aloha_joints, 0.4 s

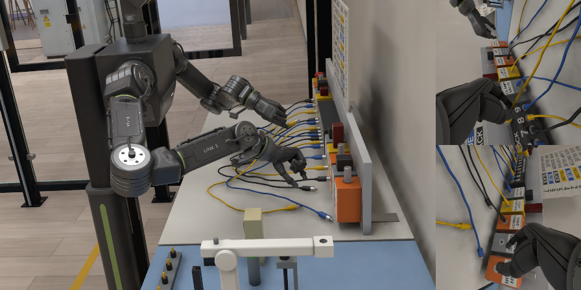R joints 19 68 -33 123 36 -45 -15, 509 -281 114, 54 -33 -77, 55 83 3, 19, tips 13 18 104, 13 61 106, 6 37 62, -8 34 55, -18 33 50. L joints 29 33 -52 133 4 -75 -14, 476 70 136, 69 30 -66, -43 90 -3, 0, tips 11 -32 105, 13 -48 106, 6 -37 54, -8 -36 49, -18 -34 44. Torso joints 778. Base. Camera 490 -1490 721, -14 92 -38, 99 11 -10
[0.500, 0.579, -0.906, 2.316, 0.072, -1.308, -0.241, 0.00, 0.011, -0.032, 0.105, 0.013, -0.048, 0.106, 0.006, -0.037, 0.054, -0.008, -0.036, 0.049, -0.018, -0.034, 0.044, 0.325, 1.179, -0.571, 2.154, 0.631, -0.791, -0.254, 0.23, 0.013, 0.018, 0.104, 0.013, 0.061, 0.106, 0.006, 0.037, 0.062, -0.008, 0.034, 0.055, -0.018, 0.033, 0.050, 0.778, 0.000, 0.000, 0.000]

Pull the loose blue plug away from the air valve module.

[0.500, 0.579, -0.906, 2.317, 0.071, -1.309, -0.241, 0.00, 0.013, -0.041, 0.102, 0.014, -0.039, 0.103, 0.006, -0.037, 0.054, -0.009, -0.036, 0.049, -0.018, -0.035, 0.043, 0.410, 1.021, -0.672, 1.921, 0.690, -0.721, -0.420, 0.23, 0.013, 0.017, 0.104, 0.013, 0.062, 0.105, 0.006, 0.037, 0.061, -0.008, 0.034, 0.055, -0.018, 0.033, 0.050, 0.778, 0.000, 0.000, 0.000]
